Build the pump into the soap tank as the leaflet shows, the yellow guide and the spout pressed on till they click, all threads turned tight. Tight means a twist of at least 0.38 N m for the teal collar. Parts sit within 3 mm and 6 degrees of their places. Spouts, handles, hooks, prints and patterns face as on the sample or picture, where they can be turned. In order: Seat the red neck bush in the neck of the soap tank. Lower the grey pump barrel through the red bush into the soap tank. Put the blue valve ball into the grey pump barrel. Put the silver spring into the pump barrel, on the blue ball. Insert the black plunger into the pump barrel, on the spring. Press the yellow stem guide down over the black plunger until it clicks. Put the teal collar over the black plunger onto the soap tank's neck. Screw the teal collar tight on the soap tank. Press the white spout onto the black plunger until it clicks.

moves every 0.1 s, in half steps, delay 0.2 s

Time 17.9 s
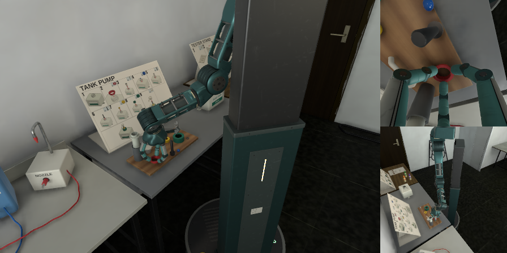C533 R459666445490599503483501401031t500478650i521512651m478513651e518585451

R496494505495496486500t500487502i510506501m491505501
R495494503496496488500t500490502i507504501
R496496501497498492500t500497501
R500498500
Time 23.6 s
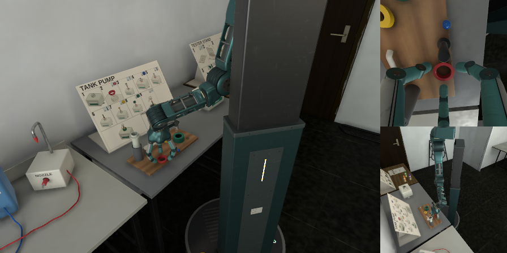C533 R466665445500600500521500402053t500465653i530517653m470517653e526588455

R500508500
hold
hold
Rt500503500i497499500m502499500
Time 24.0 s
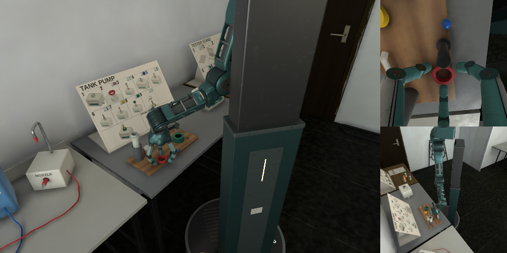C533 R466667445500600500521500402053t500465653i530517653m470517652e526588454

Rt500505500i496497500m504498500
Rt500505500
Rt500505500i496497500m504498500
Rt500505500i496497500m504498500
Rt500505500i496497500m504498500
Rt500502499i498499499m502499499
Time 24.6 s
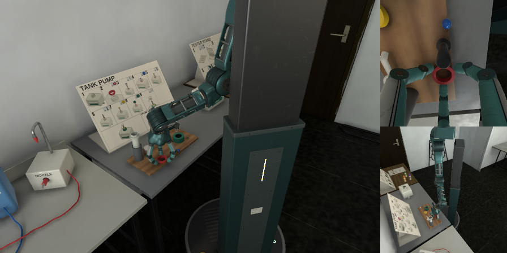C533 R466667445500600500521500402041t500472653i525515653m474515653e526588454

Rt500504498i493496497m507496497
Rt500508496i489494495m511494495
Ri488493495m511493495
Rt500508497m511494496
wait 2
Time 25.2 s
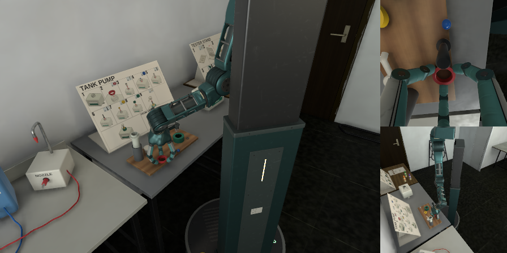C533 R466667445500600500521500402039t500473652i524514652m475514652e526588454

R500488500500498500500
R500474500
R501454502500496500500
R503436505500494500500
R505416511500494500500
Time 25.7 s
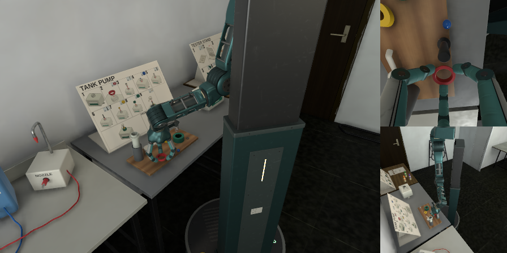C533 R466662445500600500522500403039t500473652i524514652m475514652e528588455

R508402519499494498500
R513402532499494498500
R520410547502496499500
R527430564
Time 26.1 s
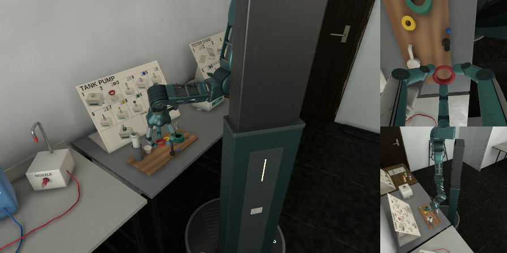C533 R467642450500600499527500404039t500473652i524514652m475514652e533589458

R534452576
R540476589500504500500
R543494597500506500500
R544502598502506499500
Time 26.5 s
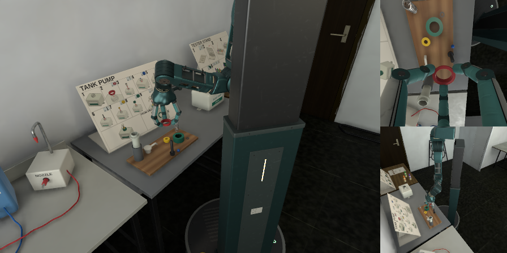C533 R474631466500600500526500404039t500473652i524514652m475514652e541591463

R544504598502506499500
R544504598502506499500
R544504598502506499500
R543504600501508502500
